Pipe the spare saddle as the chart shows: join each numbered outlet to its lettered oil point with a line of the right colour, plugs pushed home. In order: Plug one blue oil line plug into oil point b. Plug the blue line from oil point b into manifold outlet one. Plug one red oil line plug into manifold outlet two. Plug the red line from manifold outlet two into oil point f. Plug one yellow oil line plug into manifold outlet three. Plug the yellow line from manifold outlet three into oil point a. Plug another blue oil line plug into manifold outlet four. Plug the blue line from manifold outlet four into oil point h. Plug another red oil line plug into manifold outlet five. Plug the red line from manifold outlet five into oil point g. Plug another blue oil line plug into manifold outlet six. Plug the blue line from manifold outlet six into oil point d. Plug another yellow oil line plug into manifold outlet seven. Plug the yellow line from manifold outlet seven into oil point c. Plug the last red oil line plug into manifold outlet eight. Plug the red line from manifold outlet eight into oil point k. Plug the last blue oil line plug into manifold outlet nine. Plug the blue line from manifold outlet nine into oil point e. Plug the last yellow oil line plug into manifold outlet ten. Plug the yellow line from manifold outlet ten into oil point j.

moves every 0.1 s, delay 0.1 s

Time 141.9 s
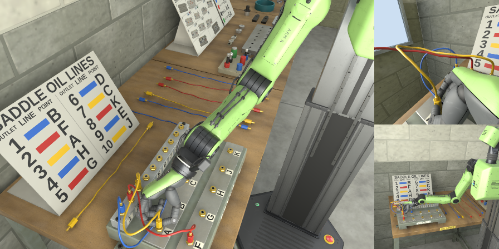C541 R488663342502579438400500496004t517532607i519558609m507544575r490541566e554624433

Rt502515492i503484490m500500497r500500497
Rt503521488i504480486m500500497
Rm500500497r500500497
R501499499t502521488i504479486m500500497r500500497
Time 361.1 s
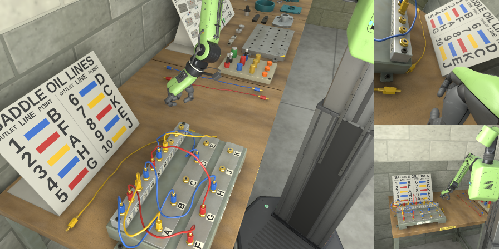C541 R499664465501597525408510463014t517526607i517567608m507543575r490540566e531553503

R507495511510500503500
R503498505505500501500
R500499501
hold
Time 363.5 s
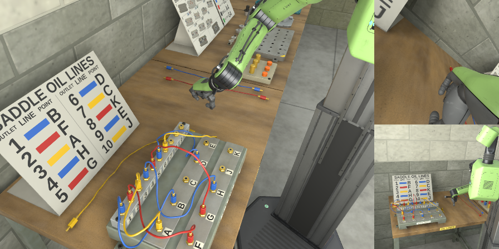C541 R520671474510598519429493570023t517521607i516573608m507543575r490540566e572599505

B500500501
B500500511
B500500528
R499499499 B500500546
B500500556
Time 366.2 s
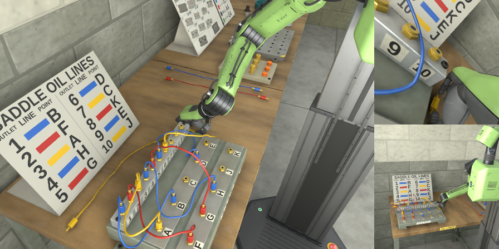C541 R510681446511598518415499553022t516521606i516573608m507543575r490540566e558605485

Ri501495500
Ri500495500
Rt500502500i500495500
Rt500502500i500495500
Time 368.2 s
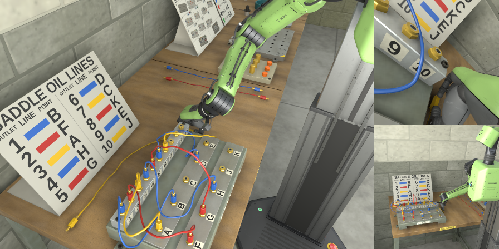C541 R510681446511598518415500553009t517530606i518565607m507543567r490540559e558605485

R503500509502495498500
R505501515503492498500m500501498r500501499
R507500520502491498500
R508500521502492498500
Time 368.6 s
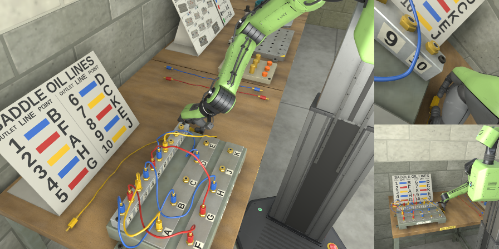C541 R511681449511597521412500548009t517530606i518565607m507544565r490542557e558602488

R507501518501493498500
R504500511
R502500505500498500500
hold
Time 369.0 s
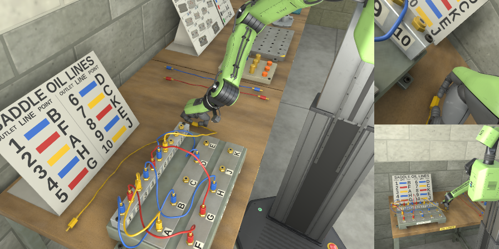C541 R514681457511596524408501539010t517530606i518565607m507544563r490542556e557596494

hold
Ri501495499m500501499r500501499
Rt500502499i500498499
Rt500499500i500501500m500499500r500499500
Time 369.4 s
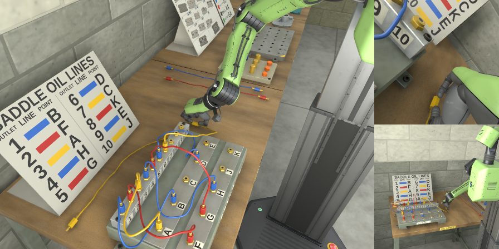C541 R514681457511596524408501538010t517530606i518565607m507545563r490542556e557595494

Rt500498500i500502500m500499501r500499501
Rt500497500i500503500
Rt499496500i499504500
Rt499492501i499508500m500500503r500499503
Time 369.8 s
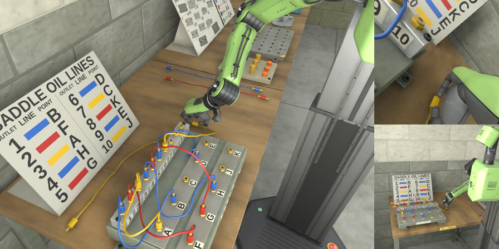C541 R514681457511596524408501538012t517528606i518566607m507544563r490542556e557595494

Rt499492501i499508500m500500506r500499505
Rt500493501i500504500m500499507r500498506
Rt500496500i500501500m500500506r500499506
Rt500499500m500500505
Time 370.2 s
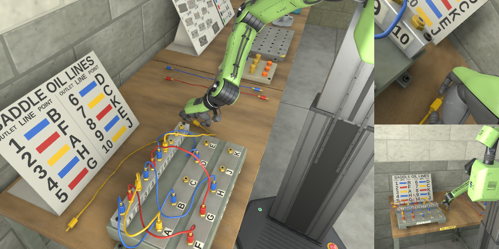C541 R514681457511596524408501538024t516519607i517574607m507544569r490541561e557595494

Rt500502499i500499500r500500503
hold
R500495500501500501500t500502500
R500488500501500502500
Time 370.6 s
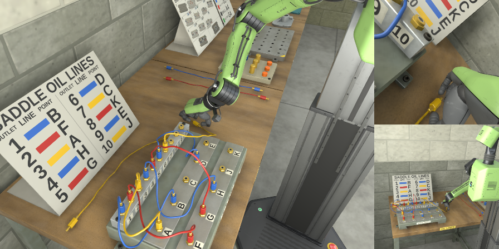C541 R514681457511596524408501538024t516520606i517573607m507544574r490540565e557595494

R500481500501499503500
R501475500502499504500
R501479499502499503500
hold
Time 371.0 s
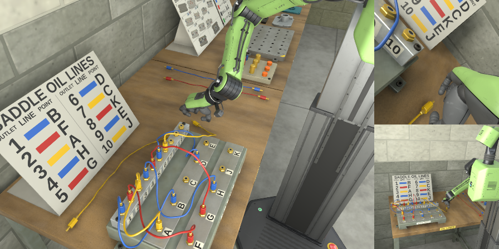C541 R514674457507596526407496537023t516520606i517573607m507544574r490540566e554590496

hold
R500500500
B498500495
B493500481
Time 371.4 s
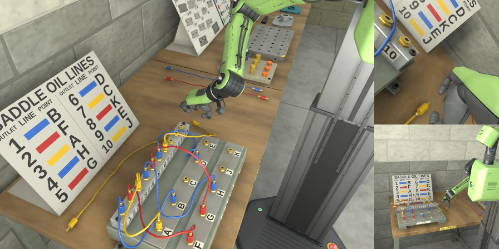C541 R514671457505596527407495537023t516520606i517573607m507544574r490540566e552588497

R501500501 B486500462
R502500503 B481501447
B478501439
B478501438
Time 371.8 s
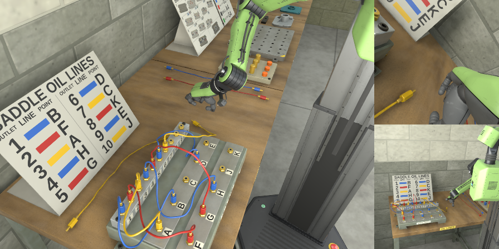C541 R520671472508596526411495546023t516520606i517573607m507544574r490540566e563588508

B480501445
B484501457
B491500475
R499500499500500500500
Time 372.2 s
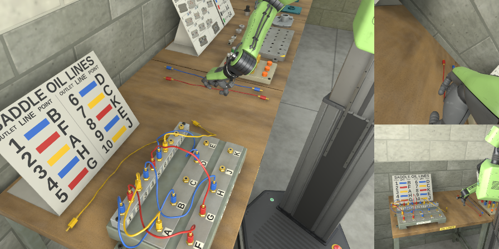C541 R536671497512596524420495560023t516520606i517573607m507544574r490540566e583588525

R497500498
hold
hold
hold
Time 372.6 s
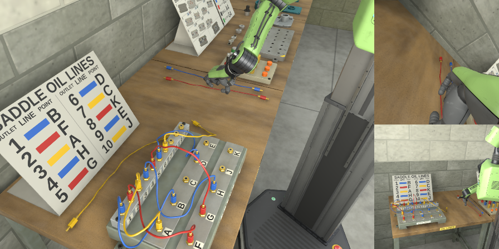C541 R536671499512596524421495561023t516520606i517573607m507544574r490540566e585588527

hold
hold
R500500499
hold
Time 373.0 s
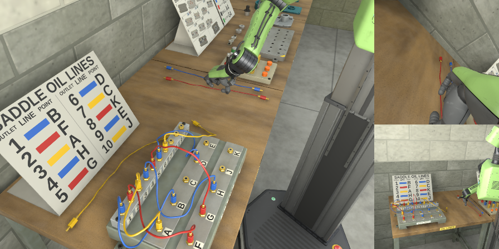C541 R537671499512596524421495561023t516520606i517573607m507544574r490540566e585588526

hold
R496500494499494498500t500503500i500495501
R490501486499487496500
R486502480499480494500t501504500
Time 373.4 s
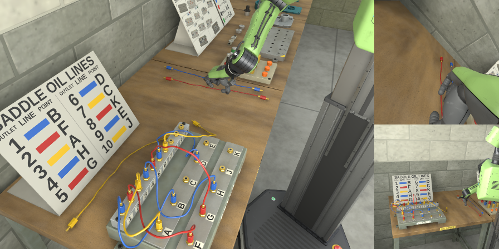C541 R536671498513596524419496558022t516521607i517572607m507544574r490540566e584588526

R485503476498476494500t501504500
R484503474498474494500t500501500i500499499
R483503473499473496500t500500499i501497498m500500499r500500499
R483502473499472497500t500501500i500499500m500500501r500500501
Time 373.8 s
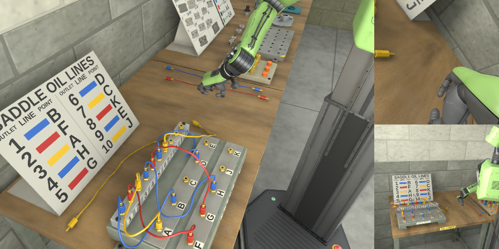C541 R530672488513596527404505528015t517525607i517568608m507544574r490540566e582590525

R483501473500471498500t500501500i500498500m499500500r500501500
R484500473500471500500i500501501m500500501r500500501
R484500472500471501500i500501500
R484500472501472503500
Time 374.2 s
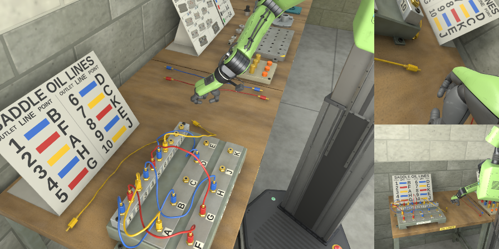C541 R522673477504595530401508486014t517526606i517566608m506544574r490540566e581593523

R484499473501472504500
R485498475501474506500
R487498477501477506500
R490499481501482506500
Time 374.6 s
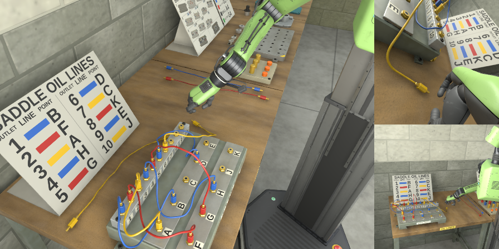C541 R515673465486594530415504448014t517526606i517567608m507544574r490540566e581597520

R492499486500487505500
R495499493500493503500
hold
hold
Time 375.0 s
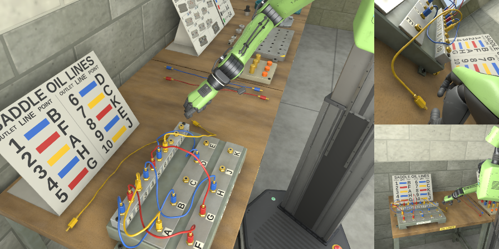C541 R511672459474593527427499432014t517526606i517567608m507544574r490540566e581599518

hold
R503507497
R505515494500500499500
R505519494
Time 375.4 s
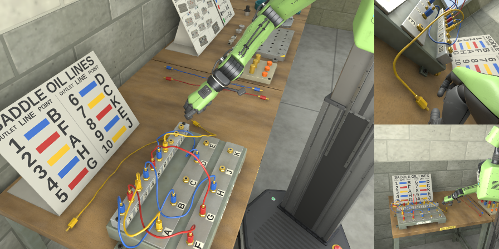C541 R512675458474593527427499432014t517526606i517567608m507544574r490540566e582600517

R504520496500499499500
R502518497
R501514499
R500507500
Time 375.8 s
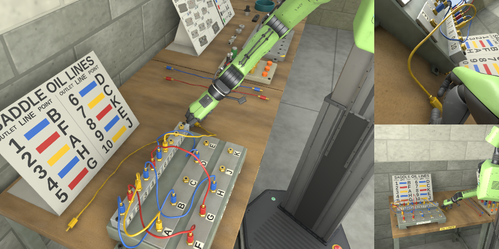C541 R513682456475593526428500431014t517526606i517567608m507544574r490540566e587607511

hold
hold
R501502500t501505500i501496501
hold
hold
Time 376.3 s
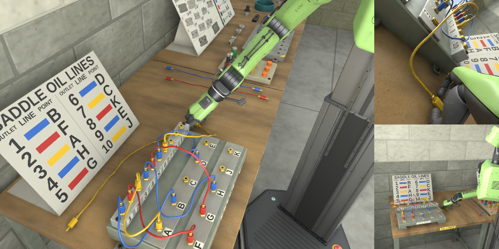C541 R513683456474593526428500431014t517527606i517567607m507544574r490540566e588608510

Ri500496501
Rt500501500i500496501
Rt500502500i500496501
Rt500503500i500495500
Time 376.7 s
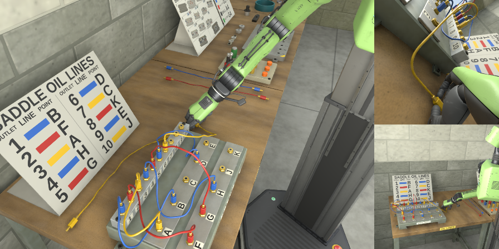C541 R513683456474593526428499431007t517531606i518562607m507544574r490540566e588608510

Rt500503500
Rt500503500i500495500
Rt500500499i500499499m500500499r500500499
R500503502501499500500m500500497r500500497
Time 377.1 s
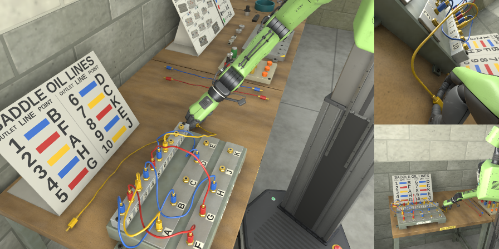C541 R513683456474593526428499431003t517533607i518559608m507544574r490540566e588608510

R500502502503494502500i500499499
R501501501504488504500t501502500i500498501m500500497r500500497
R501501501506482507500m500500497r500501498
R501501501507479509500
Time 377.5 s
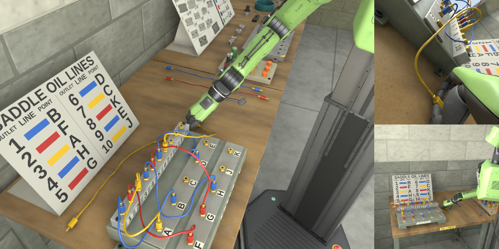C541 R513683456469591526434500425003t517533606i518559607m507544571r490540563e588608511

R501502501507477510500
R501502502506476512500i500498499m500500499r500501499
R501502502505476513500
R502503502505477514500
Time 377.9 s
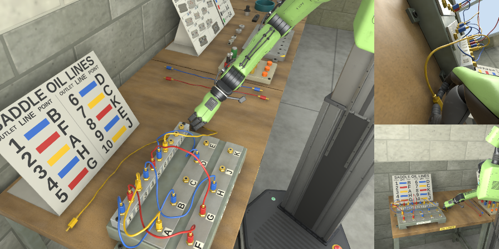C541 R512683456448583520462499407003t518533606i518559608m507544569r490541562e589605514

R502502501504479515500
R502502502503481514500
R501502502502485513500
R500502502501489510500
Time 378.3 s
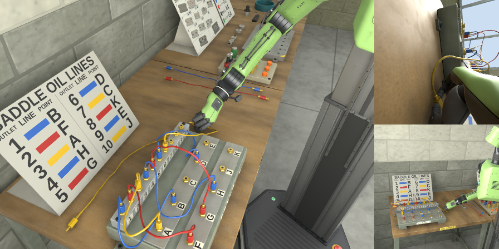C541 R512682455428569505493500400003t518534606i518559608m507544568r490542561e591604515

R500502502500494506500
hold
hold
hold
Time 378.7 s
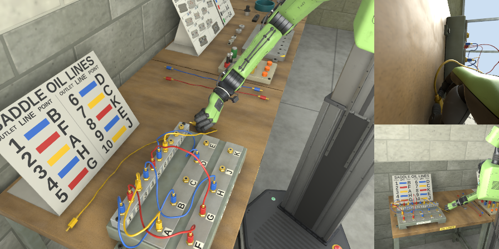C541 R512682455421561497503500400003t518534605i518559608m507544568r490542561e591604515

R500499501t500505499i501493497
R502487500501498497500t501512495i502487493m500500499r500500499
R504474499501495495500t502516492i504484491m500500497r500500497
R504468501495492492500t501512494i502489493
R502469503488489489500t501507496i502492495m500500497r500501497
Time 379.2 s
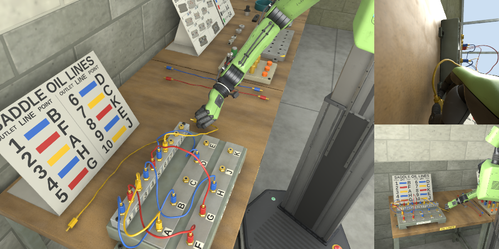C541 R513677455424564496506501400001t518534606i518558607m507544567r490542560e588599520

R499469502484487485500t500509495i502490494m500500497r500501498
R498469501483487482500t501511494i503488493m500501498r500501498
R499468500485487479500t501514493i503487492m500501498
R499466500488488478500t501515492i501485490
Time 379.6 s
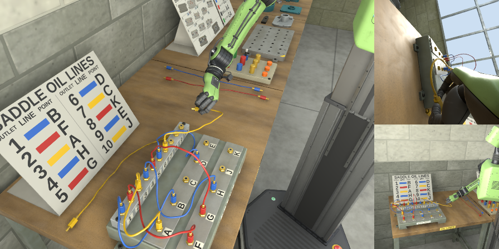C541 R514664455442575469521477405002t518534606i520558607m507544564r490543557e572580527

R497464499491489476500t502517491i498484489
R495463499493491474500t503518490i502483488
R493463498496494472500t503517491i502483488
R492462496499496472500
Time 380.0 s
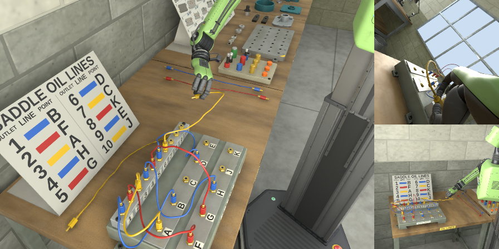C541 R514649454477584451523456413001t517535605i520558608m507545563r490543556e556566524

R490462495502497473500
R489462494504499473500
R489462494506501473500t502516492i503484489
R489462493507502474500t502513494i502487491r500500499
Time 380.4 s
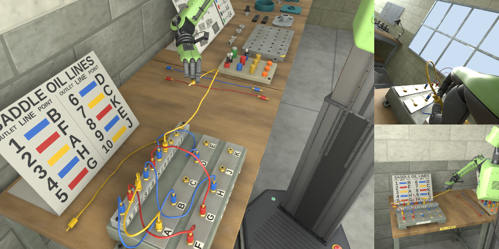C541 R511633452514587453508451413001t518535605i519558607m507545563r490543556e544554518

R488462493509504475500t502514493i503485490
R487462493511505475500t503516492i503483489
R488462493512506475500t503517491i502483488
R489462493513506476500
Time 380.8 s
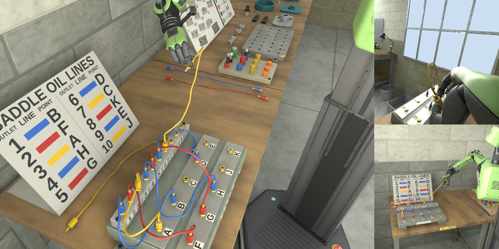C541 R507617449545581463487465407001t518535605i519558607m507545563r490543555e537543511

R489464493513507479500
R490468494512507481500
R493475495510506485500
R494481496508505489500
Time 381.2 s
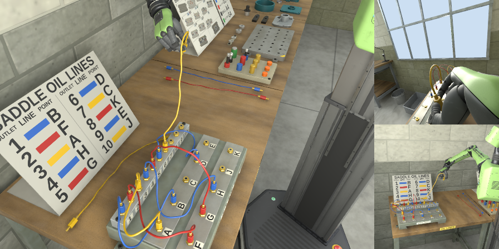C541 R503601447566570472470490405001t519535605i518558607m507545563r490543555e533534505

R497489498504503494500t501515492i504484489
Rt501511495i503488492m500501499
Rt500506498i502492495r499501500
hold
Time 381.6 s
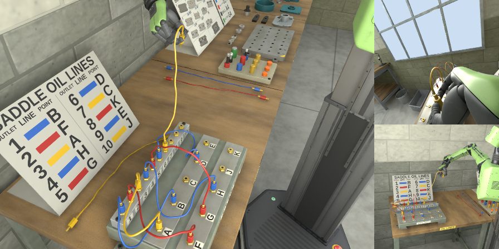C541 R501596446572564474465500406001t519535605i518558607m507545562r490543555e532531502

hold
Rm500499501
B500500502
B500500510
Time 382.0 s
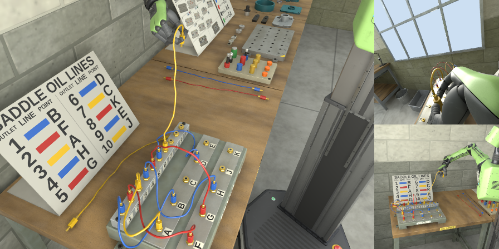C541 R501596446572564473465500406003t519534606i519558607m507546562r489544555e532531503

B500500524
R500500498 B500500540
B500500554
B500500563
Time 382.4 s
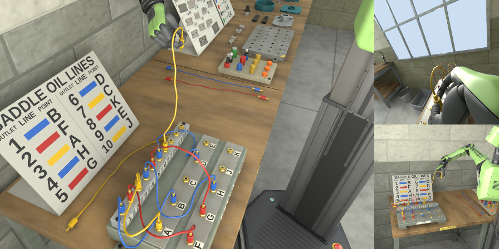C541 R501596437573565478471500404002t518534606i519557607m507545563r489544555e527531495

R501499498 B500500569
B500500572
B500500573
R501500499 B500500568
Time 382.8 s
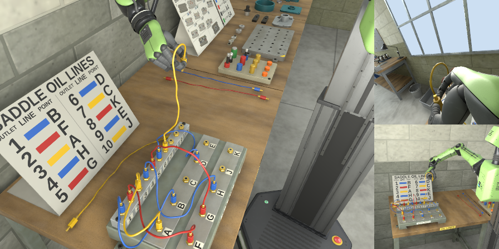C541 R503596409576564493491500400002t518534606i519557607m507545563r489544555e518531471

B500500561
B501500550
R500500502t500510495i501491496 B501500537
B500500522
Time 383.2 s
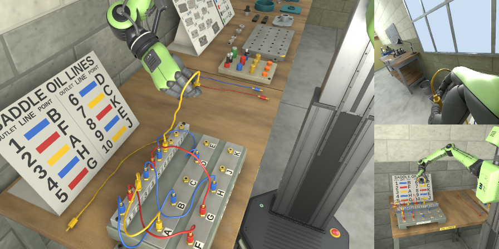C541 R511596383576565507510500400002t518534606i519557607m507545563r489544555e513530448

Rt500511495i501490495r501499500
R499499502t501513493i502488493
Rt502515492i503486492
Rt502517490i504484490
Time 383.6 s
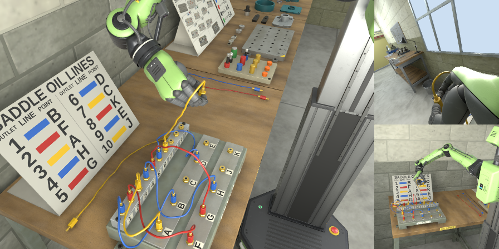C541 R512596379576564510514500401002t518534606i518557608m507545563r490543555e512531443

Rt502519489i504483489
Rt502520488i504481487
R501499500
R501499500
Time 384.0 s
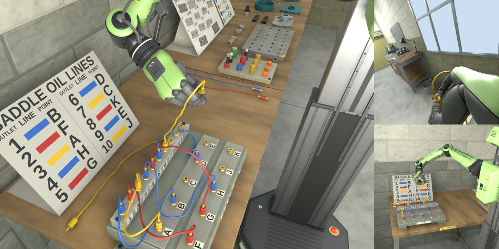C541 R512596379576564510513500401001t518535606i518557608m507545563r490543555e512531443

hold
hold
hold
hold
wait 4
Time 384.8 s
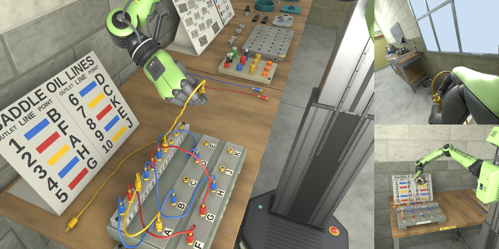C541 R512596379576564510513500401001t519535606i519558608m507545563r490543555e512531443

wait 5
R501513501500504500500
R501528503500509500500
R501541505500514500500
R500548505500518500500
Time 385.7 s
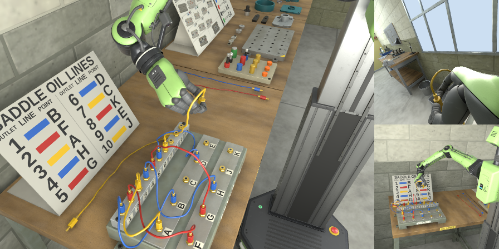C541 R513604379577564504505500400001t518535606i519558608m507545563r490543555e512534445

R501553505500522500500t501518490i503483489
R502553505500525501500t502520488i504481487
R502552505500526501500
R502549505500527501500
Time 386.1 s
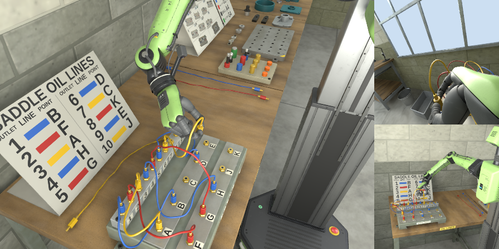C541 R513626381574564478472500404001t518535606i518558608m507545563r490543555e514548457

R502546504500527501500
R502543504500527501500
R502542504500527501500
R501540503500526500500
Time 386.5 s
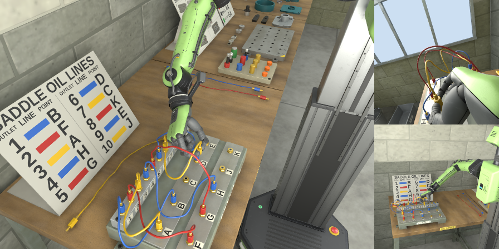C541 R513645382559564451437500422001t518535606i518558608m507545563r490543555e523566471

R494532499500524500500
R486522494501521501500
R480511491501516501500
R479503492500511500500
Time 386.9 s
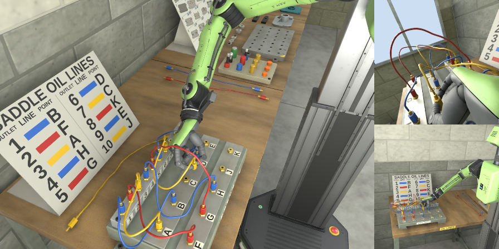C541 R509657380540565435415500447001t518535606i518558608m507545563r490543555e535584478

R486499495500506500500t502518490i504482489
R495499498t501514493i503486492m500501499r500501500
Rt500509496i502490495
hold
